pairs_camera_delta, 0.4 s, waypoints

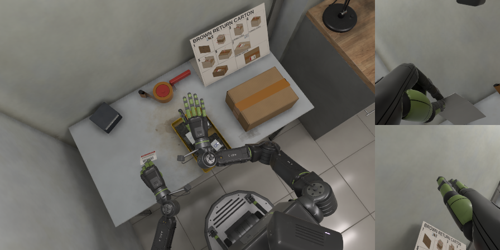R 11 -55 1240, -18 -64 75, -17 -73 -67, 29, tips 55 104 74, 27 143 97, 4 153 102, -18 145 98, -40 123 85. L -165 164 1258, -36 -44 83, 38 74 55, 0, tips 15 -43 123, 16 -53 125, 6 -45 62, -10 -43 56, -22 -42 51. Base. Camera 1482, -6 -28 -96

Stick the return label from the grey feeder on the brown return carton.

R: position x=-7 y=-1 z=+4 rotation rx=-0.1 ry=+0.5 rz=-0.1 grip=+1 thumb thumb_x=+1 thumb_y=+0 thumb_z=+0 index index_x=+0 index_y=+0 index_z=+0 middle middle_x=+0 middle_y=+0 middle_z=+0 ring ring_x=+0 ring_y=+0 ring_z=+0 little little_x=+0 little_y=+0 little_z=+0 | L: position x=-6 y=+0 z=+4 rotation rx=-0.1 ry=+0.2 rz=-0.1 thumb thumb_x=+3 thumb_y=-10 thumb_z=-4 index index_x=+2 index_y=+12 index_z=-5 middle middle_x=+0 middle_y=+0 middle_z=+0 ring ring_x=+0 ring_y=+0 ring_z=+0 little little_x=+0 little_y=+0 little_z=+0 | base forward=-1 left=-17 turn_left=-0.8
